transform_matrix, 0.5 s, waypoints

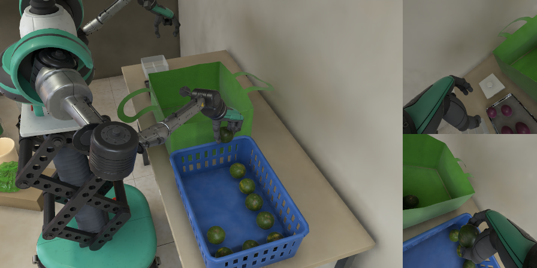R 480 -251 211, -1 -7 -100, 87 50 -4, 44, tips 15 18 124, 24 76 125, 6 76 125, -10 42 56, -22 42 51. L 446 388 268, -1 0 -100, -100 1 1, 57, tips 15 -11 124, 24 -82 126, 6 -83 125, -10 -41 66, -21 -40 59. Base. Camera 146 -1065 990, 22 72 -66, 95 -30 0
right matrix: -0.499 0.867 -0.007 0.480 0.865 0.497 -0.075 -0.251 -0.062 -0.043 -0.997 0.211; gripper: 0.044; thumb: 0.015 0.018 0.124; index: 0.024 0.076 0.125; middle: 0.006 0.076 0.125; ring: -0.010 0.042 0.056; little: -0.022 0.042 0.051
left matrix: -0.011 -1.000 -0.014 0.446 -1.000 0.011 -0.003 0.388 0.003 0.014 -1.000 0.268; gripper: 0.057; thumb: 0.015 -0.011 0.124; index: 0.024 -0.082 0.126; middle: 0.006 -0.083 0.125; ring: -0.010 -0.041 0.066; little: -0.021 -0.040 0.059
base: 0.000 0.000 0.000

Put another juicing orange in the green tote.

right matrix: -0.523 0.851 -0.043 0.495 0.813 0.484 -0.323 -0.110 -0.254 -0.204 -0.945 0.252; gripper: 0.029; thumb: 0.016 0.033 0.121; index: 0.023 0.066 0.124; middle: 0.006 0.069 0.123; ring: -0.011 0.042 0.056; little: -0.021 0.041 0.051
left matrix: -0.011 -1.000 -0.014 0.446 -1.000 0.011 -0.004 0.388 0.004 0.014 -1.000 0.268
